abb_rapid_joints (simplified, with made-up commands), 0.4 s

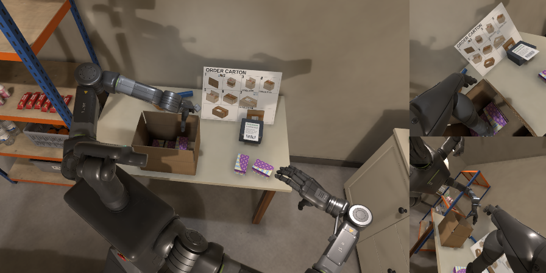R joints 44 73 -33 77 -22 95 99, 379 -362 1172, 0 71 -71, 0 71 71, 96, tips 15 -36 106, 21 130 107, 4 131 108, -12 131 105, -30 124 85. L joints 112 41 -112 113 -110 74 -83, 477 158 1082, -6 -10 -99, -94 -33 9, 96, tips 15 16 121, 21 -107 124, 4 -110 123, -13 -111 120, -28 -107 101. Torso joints 376. Base. Camera -93 -360 2047, 46 34 -82, 59 -80 0
T_ROB_R: MoveAbsJ [44.3,72.9,-32.6,76.6,-22.4,95.2,98.6], v10, fine, tool0;
T_ROB_R: g_MoveTo 96.0;
T_ROB_R: Set_thumb [15.4,-36.2,106.1];
T_ROB_R: Set_index [21.1,130.2,106.6];
T_ROB_R: Set_middle [3.8,130.7,108.1];
T_ROB_R: Set_ring [-12.4,130.7,104.7];
T_ROB_R: Set_little [-30.3,124.1,84.6];
T_ROB_L: MoveAbsJ [112.3,40.8,-112.2,113.0,-110.0,74.1,-83.1], v10, fine, tool0;
T_ROB_L: g_MoveTo 96.0;
T_ROB_L: Set_thumb [15.4,16.1,121.2];
T_ROB_L: Set_index [20.9,-107.0,123.6];
T_ROB_L: Set_middle [3.9,-110.3,123.3];
T_ROB_L: Set_ring [-13.0,-110.8,120.0];
T_ROB_L: Set_little [-27.9,-106.5,100.7];
Set_torso [375.6];
Set_base [0.0,0.0,0.0];

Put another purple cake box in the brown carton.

T_ROB_R: MoveAbsJ [44.3,72.9,-32.6,76.6,-22.3,95.3,98.6], v300, fine, tool0;
T_ROB_R: Set_thumb [15.6,-36.2,106.3];
T_ROB_R: Set_index [21.1,130.7,106.6];
T_ROB_R: Set_middle [4.1,130.8,108.7];
T_ROB_R: Set_little [-30.2,125.5,83.7];
T_ROB_L: MoveAbsJ [112.3,40.7,-112.2,113.0,-110.0,74.2,-83.1], v300, fine, tool0;
T_ROB_L: g_MoveTo 95.6;
T_ROB_L: Set_thumb [15.4,17.0,120.2];
T_ROB_L: Set_index [21.1,-111.8,120.7];
T_ROB_L: Set_middle [3.9,-110.0,123.6];
T_ROB_L: Set_ring [-13.0,-111.0,120.0];
T_ROB_L: Set_little [-28.6,-109.1,98.5];
Set_base [14.1,-103.0,0.0];
